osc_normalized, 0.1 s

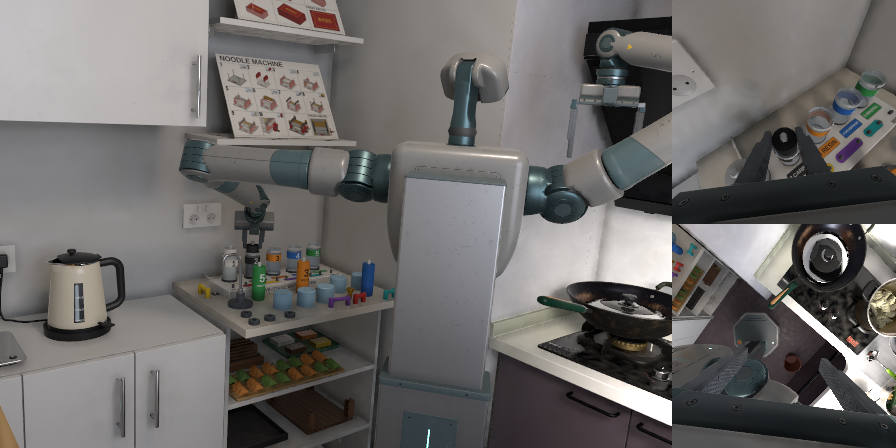R 176 -328 569, 0 0 -100, -13 -99 0, 128. L 548 691 149, 63 25 -73, 37 -93 0, 42. Base. Camera -1409 -33 651, 96 21 -19, 23 -97 6

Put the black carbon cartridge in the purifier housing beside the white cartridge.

[0.000, 0.000, 0.000, 0.000, 0.000, 0.000, -1.00, 0.000, 0.000, 0.000, 0.000, 0.000, 0.000, 0.57, 0.000, 0.000, 0.000]
